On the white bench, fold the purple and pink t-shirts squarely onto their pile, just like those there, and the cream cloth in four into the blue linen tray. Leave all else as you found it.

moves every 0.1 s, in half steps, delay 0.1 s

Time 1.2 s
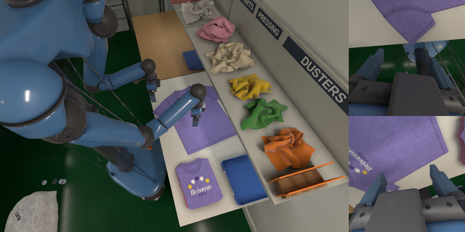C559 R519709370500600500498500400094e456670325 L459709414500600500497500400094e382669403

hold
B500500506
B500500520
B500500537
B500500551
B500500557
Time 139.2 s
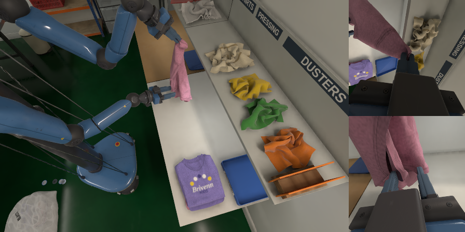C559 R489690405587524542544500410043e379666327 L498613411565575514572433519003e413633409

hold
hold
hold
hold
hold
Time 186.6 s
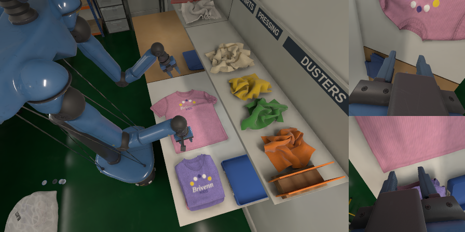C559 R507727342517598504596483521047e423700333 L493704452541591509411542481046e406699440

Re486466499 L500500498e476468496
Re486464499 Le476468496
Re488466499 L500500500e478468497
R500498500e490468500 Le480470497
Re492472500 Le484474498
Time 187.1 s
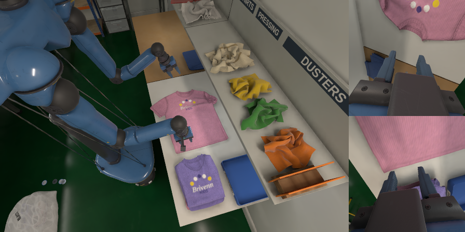C559 R506727342517598504596483521047e420691333 L493704452541591509411542481046e400691439

Re494480499 L500498500e488480499
Le492488498
L500498500
hold
hold
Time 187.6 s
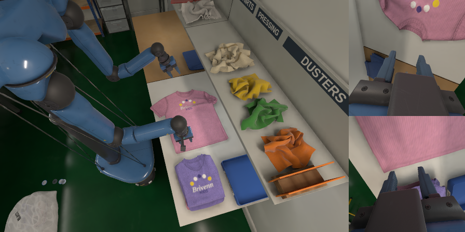C559 R506727342517598504596483521047e419686333 L493704452541591509411542481046e398686439

hold
R500502500500500502500 L497514495499500506500
R502508499499500506500 L494534490497502514500
R504516499498498508500 L493556486497504522500
R506520500497498512500 L492570484496504526500
R506522500497498512500 L490576481493502527500
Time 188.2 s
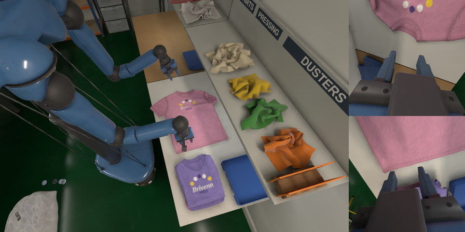C559 R507729342514599503597486521047e421686333 L492712450532595507407533482046e400686439

R506522500497498512500 L488574481493502529500
R504520501497498512500 L488568483495504528500
R504516501498498510500 L491560485496504524500
R502512500499498506500 L493548488496502517500
R502508500499500504500 L496532493497502512500
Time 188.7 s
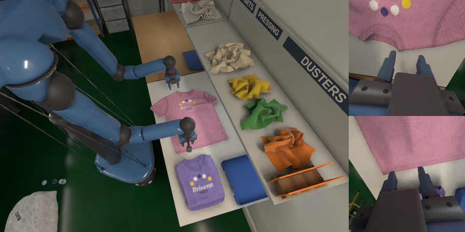C559 R508734342503600501597497523047e428684334 L490730445508600502402509484046e407684439

R500504500 L497516497499500506500
L499502498500500502500
hold
L500498500
R500502500 L500502500
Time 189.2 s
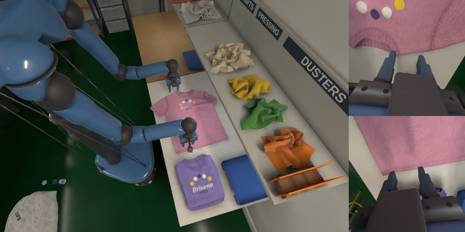C559 R509736342500600500597500523047e429684334 L489736444500600500401500484046e409683439

R500510500 L500510500
R500520498 L500520500
R500530498 L500530498
R502538499 L502538499
R502540499 L502540499
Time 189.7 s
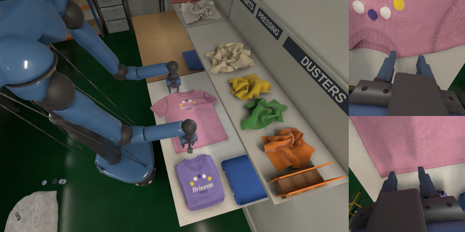C559 R509739342500600500597500523047e429684334 L489739444500600500401500484046e409683439

R502536499 L500536498
R500526500 L500526498
R500518500 L500518498
L500508500
L498502500
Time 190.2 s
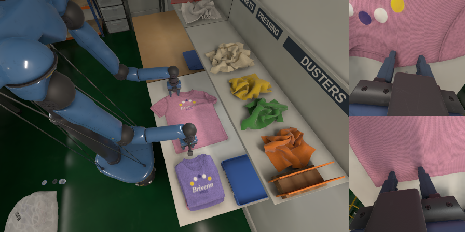C559 R509749341500600500597500523047e430683334 L490749443500600500401500484046e410683438

hold
hold
R500500500
R500502500 L500500500
R500504500 L500502500
L500502500
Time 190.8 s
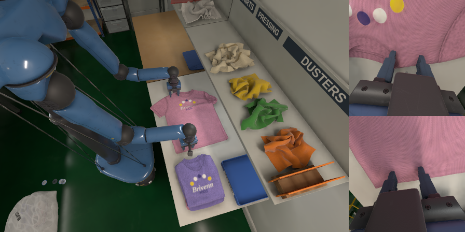C559 R510750341500600500597500523047e430683334 L489750443500600500401500484046e410683438

R500502500500498500492 L500502500500500500492
R500502500
R500502500
R500502500 L500502500
R498504500
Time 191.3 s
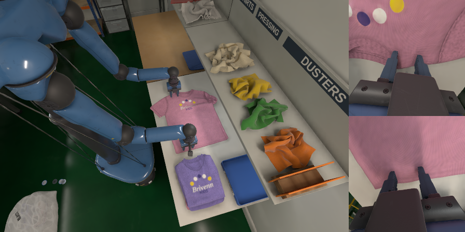C559 R510750341500600500597500524041e430683334 L489750443500600500401500484038e410683438

hold
R500504500500500502495 L500502500500500500495
R500504500
L500502500
hold
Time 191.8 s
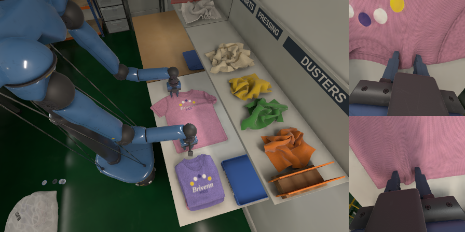C559 R510751341500600500597500524034e431683334 L489751443500600500401501484033e410683438

R498506500500500500494 L500504500500500500494
hold
hold
hold
R498506500500500500494 L500502500500500500494
hold
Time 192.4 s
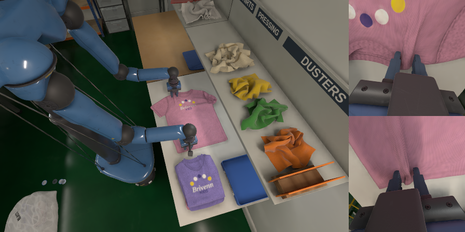C559 R510751341500600500597500524028e431683334 L489751443501600500401501484027e410683438

L498504500
hold
R500504500500500502494 L500504500500500502495
hold
R500506500500500500494 L500504500500500500493
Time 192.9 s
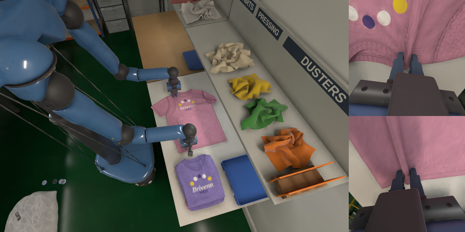C559 R510751341500600500597500524017e431683334 L489751443500600500401500484017e410683438

hold
hold
hold
R498506500500500500494 L500504500500500502495
R498506500500500500494 L500504500500500502495
hold
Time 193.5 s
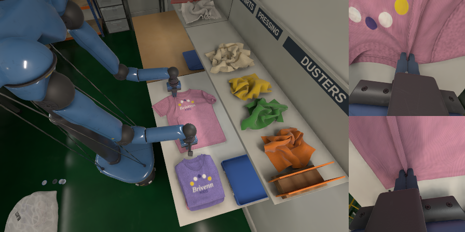C559 R510751341501600500597499524005e430683334 L489751443500600500401500484004e410683438

hold
hold
R498506500500500502490 L498504500500500500490
hold
hold
L500506500
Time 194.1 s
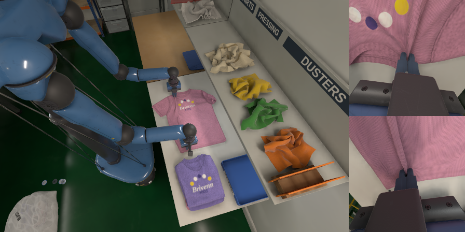C559 R510751341501600500597500524005e430683334 L489751443501600500401501484004e410683438

hold
hold
hold
L498504500
hold
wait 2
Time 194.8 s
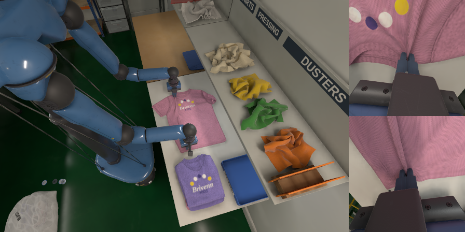C559 R510751341501600500597500524004e430683334 L489751443501600500401501484004e410683438

L500506500
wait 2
R498494501500502500500 L498494501500500500500
R498480501 L498480501500500498500
R499464504501500496500 L499464504501498496500
R497452505503502495500 L497452505501498496500
R495448505503502497500 L497446505501498494500
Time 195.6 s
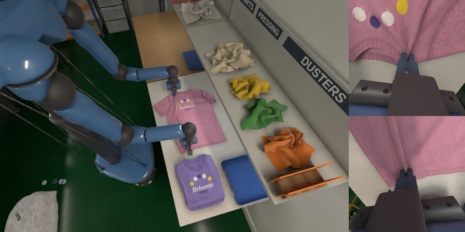C559 R510746342502600500597498523004e429684334 L489747444502600500401502484004e408683438

R497448505501502496500 L499446506501498494500
R500446506502502492500 L500446506502498492500
R504446507503500488500 L502446509503500488500
R504446507503500486500 L504444509503500486500
R504444509503502486500 L506444510503498486500
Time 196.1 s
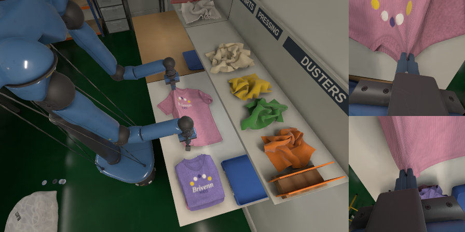C559 R509731344509600502597491522004e425685334 L489731445510599502402510482004e404684438

R506444510503502486500 L510444511503498486500
R508446508503500486500 L512446509503500486500
R510450509503500486500 L514450510503500488500
R514454510503502486500 L516454510503498488500
R518460509503502486500 L522458512503498486500
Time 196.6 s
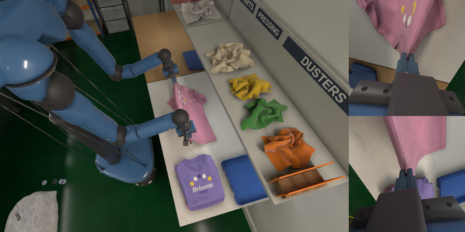C559 R511716346522597505595477520004e423685334 L492716448522597505404523482004e403685439

R522464510503502486500 L526464513504500484500
R532466512503500486500 L533468515504500484500
R542468515504500484500 L541470516504500484500
R546474515504502484500 L548474516503500486500
R544480513503502488500 L546480514503500488500
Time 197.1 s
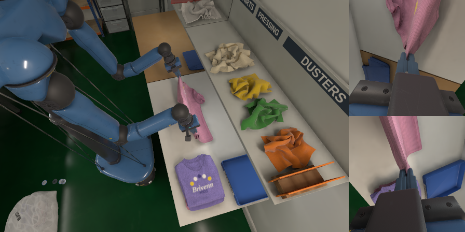C559 R518707349534594507592466519004e427684334 L499707451534594508408535482004e407684439

R536486511502500490500 L536486511502500490500
R525490508502500492500 L525490508502500492500
R512494503 L511494505501500494500
hold
L498498500
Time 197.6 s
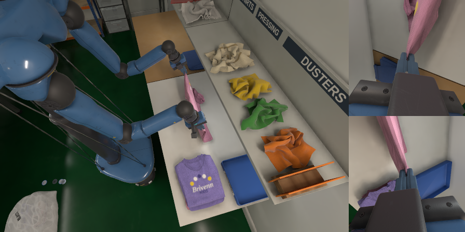C559 R528703352542590509589457517004e431683335 L509703454543590509412544483004e412682440

hold
hold
hold
hold
R500498500
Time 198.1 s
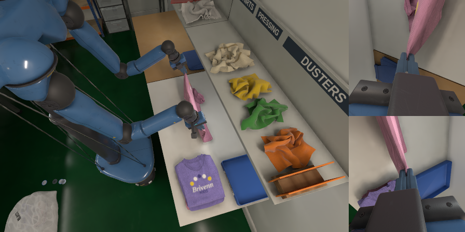C559 R528703351542590509589457517004e431683335 L509703454543590509412544483004e411682440

hold
hold
R500500500
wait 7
R500500500 L500500500
R499508498500500498500 L500508500
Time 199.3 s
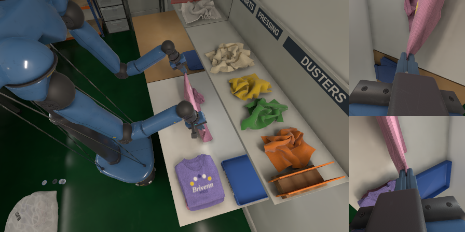C559 R528703352542590509589457517004e431683335 L509703454543590509412544483004e411682440

R499518496 L498516501
R497526495500500498500 L495526503500500498500
R493530494501500496500 L493532502501500496500
R487532495501500496500 L488532499501500496500
R483530496501500496500 L484528498501500496500
